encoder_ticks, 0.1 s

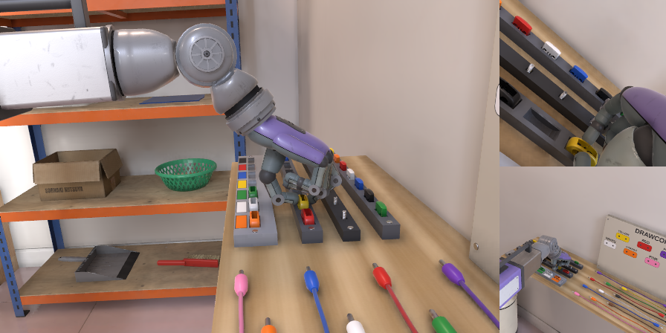R joints -21 91 96 -6 -55 10, 693 248 11, 0 0 -100, 97 23 0, 0, tips 18 38 103, 19 63 104, 7 33 78, -8 29 71, -17 30 62. Torso joints 501. Base. Camera 740 -242 212, -22 94 -28, 98 21 -5
1808,3085,96,1983,1428,2158,0,18,38,103,19,63,104,7,33,78,-8,29,71,-17,30,62,501,0,0,2048

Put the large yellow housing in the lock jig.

1806,3100,95,1982,1413,2159,0,18,40,102,18,60,103,7,32,75,-8,29,68,-16,31,61,501,0,0,2048
